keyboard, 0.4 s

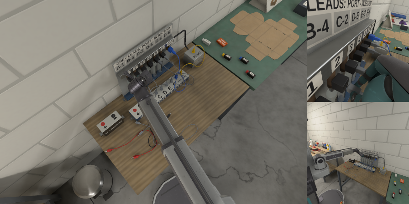R -95 948 609, -34 88 33, 70 0 71, 0, tips 16 41 121, 16 63 122, 7 32 71, -8 29 64, -17 31 57. Base. Camera 1949, -2 90 43, 100 2 0

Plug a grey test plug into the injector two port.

> a5 f1 w5
